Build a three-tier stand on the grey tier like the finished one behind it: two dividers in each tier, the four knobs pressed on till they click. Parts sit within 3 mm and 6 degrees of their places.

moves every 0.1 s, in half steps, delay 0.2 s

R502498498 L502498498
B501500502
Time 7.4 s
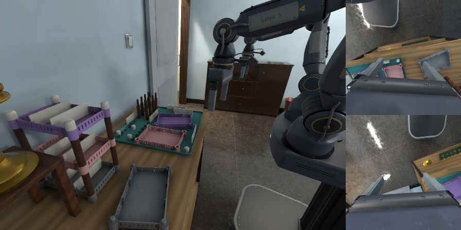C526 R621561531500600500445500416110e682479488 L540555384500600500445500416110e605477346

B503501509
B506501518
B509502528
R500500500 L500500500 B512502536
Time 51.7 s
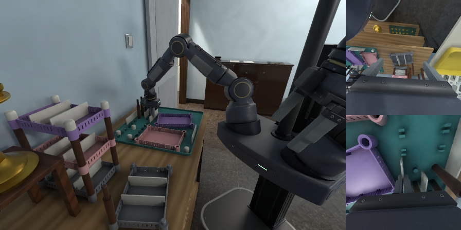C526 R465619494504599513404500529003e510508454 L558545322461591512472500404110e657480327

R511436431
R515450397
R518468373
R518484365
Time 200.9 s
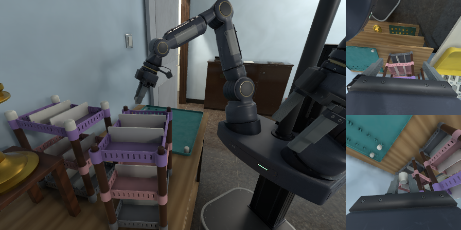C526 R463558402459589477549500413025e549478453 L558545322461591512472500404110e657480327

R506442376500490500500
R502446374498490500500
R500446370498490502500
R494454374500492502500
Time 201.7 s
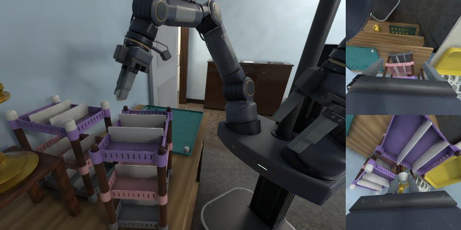C526 R463535346464589473561500421025e529487422 L558545322461591512472500404110e657480327

R473536399498496502500
R479554437
R489562471
R496546496
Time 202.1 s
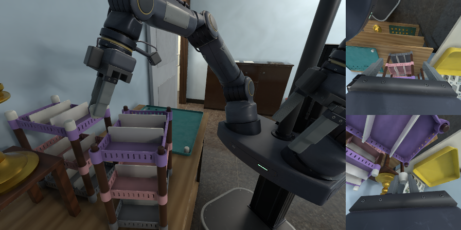C526 R458539321465589471564500423025e523499401 L558545321461591512472500404110e658480327

R500526504
R500508504
hold
hold
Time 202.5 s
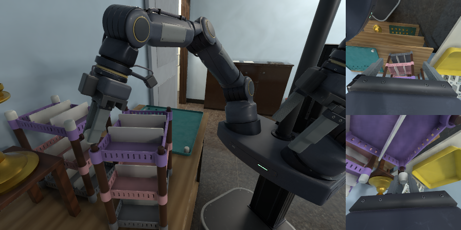C526 R457548319464588470564500423025e522499402 L558545322461591512472500404110e658480327

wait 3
R500498504
hold
R502498504
hold
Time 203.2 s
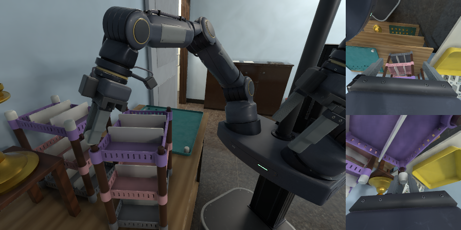C526 R457548319464588470564500423025e521500402 L558545321461591512472500404110e658480327

hold
hold
R500504502
R500508502
R500510504
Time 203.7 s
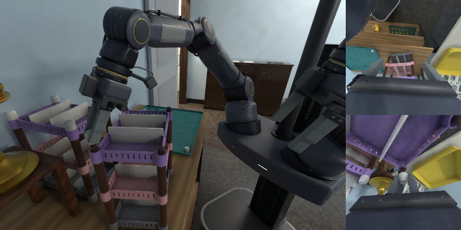C526 R457548319464588470564500423025e521499402 L558545322461591512472500404110e658480327

R502510504
R502510504
R500510502
R500510502
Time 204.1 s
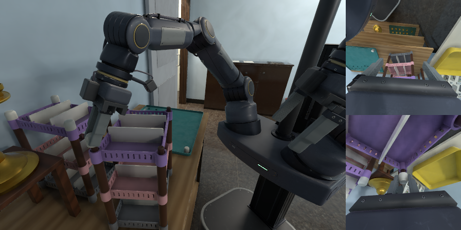C526 R457551320464588470564500423025e521499402 L558545322461591512472500404110e658480327

R502510502
R502508502
R500506502
R500508502
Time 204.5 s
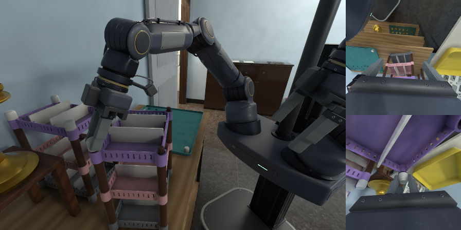C526 R457553319464588470564500423025e521500403 L558545321461591512472500404110e658480327

R502510504
R502514504
R502518502
R502522502
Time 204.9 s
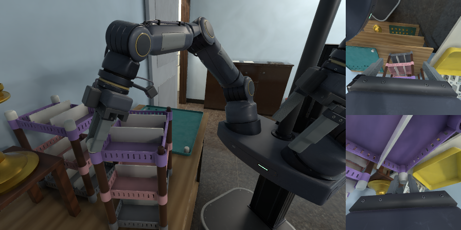C526 R457554320463588470563500423025e521499403 L558545322461591512472500404110e657480327

R502526502
R502530504
R502534504
R502536502
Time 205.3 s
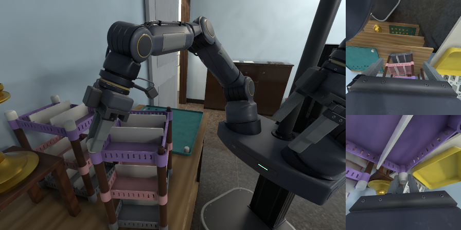C526 R457554319462587469563500423025e521499403 L558545322461591512472500404110e657480327

R500500500500500500500
hold
R498500500
hold
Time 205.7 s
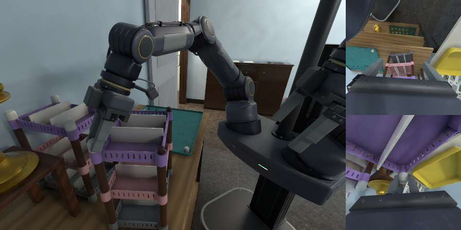C526 R457554320462587469563500423025e521499403 L558545322461591512472500404110e657480327

hold
hold
hold
hold
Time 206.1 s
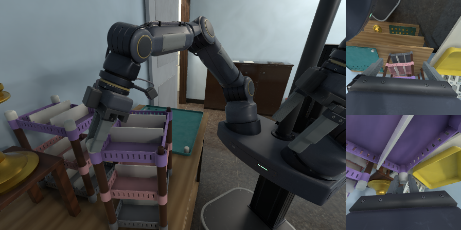C526 R456554319462587469563500423025e521499403 L558545322461591512472500404110e657480327

hold
R502500502500500500514
hold
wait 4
R502492502
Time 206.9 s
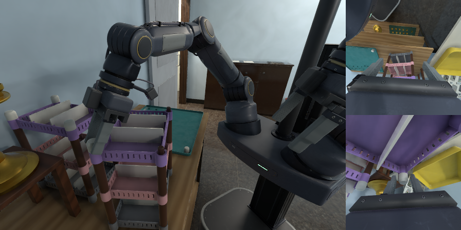C526 R456554319462587469563500423039e521499403 L558545322461591512472500404110e658480327

R502472502
R502452502500500500505
R504438506
R507440516
R512456545500502500500
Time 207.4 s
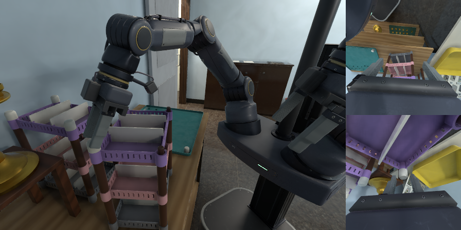C526 R457547320462587469563500423039e522498403 L558545322461591512472500404110e658480327

R514474579500506500500
R509492610502512498500
R504504626502516496500
R498510634502520494500
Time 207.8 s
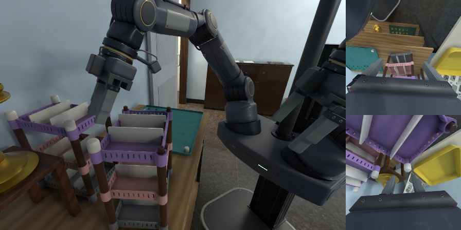C526 R459539332461587470561500421044e527489416 L558545322461591512472500404110e658480327

R494514630504524492500
R488520633504526492500
R486526629504528492500
R482530631504530492500
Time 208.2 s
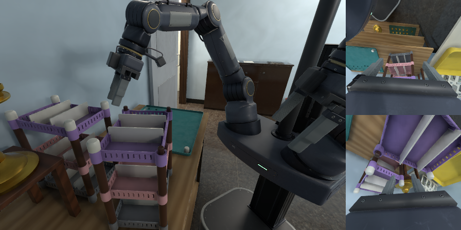C526 R458542360461590478547499412044e533483433 L558545322461591512472500404110e657480327

R480534627504530492500
R478542623502530490500
R476548619502532490500
R474556617502532490500
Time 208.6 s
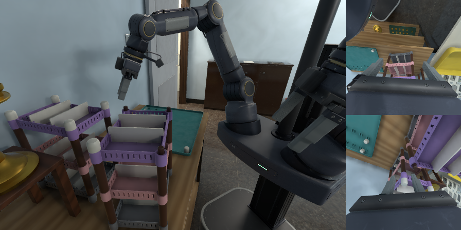C526 R452551392464593489524498403044e536482442 L558545322461591512472500404110e657480327

R473564611502532490500
R473574601502530492500e469520516
R473584595500530492500
R476594581498528492500
